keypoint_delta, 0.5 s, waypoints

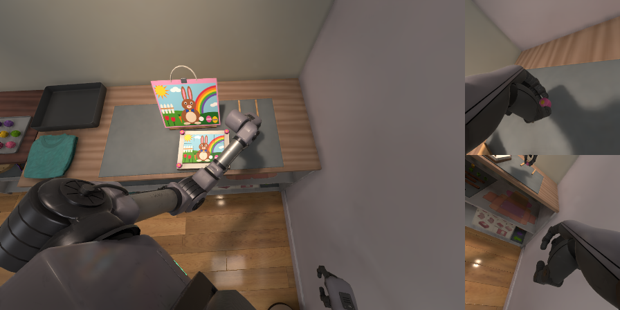R 314 733 -199, 0 100 1, 17 -1 99, 13, tips 16 27 109, 23 66 109, 5 44 74, -11 40 66, -27 38 59. L 100 757 423, 0 100 1, -69 1 -72, 15, tips 15 -30 125, 22 -61 126, 5 -60 125, -11 -40 60, -27 -37 55. Base. Head 41 69. Camera 828, 0 93 36, 100 0 0

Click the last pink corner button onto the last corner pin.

R499500500500499495501499504t500500500i500500501m500500500r500500500l500500500 L432474417507499513494499483t501486496i499508497m500505498r500498497l500499496 B500500500 E499500
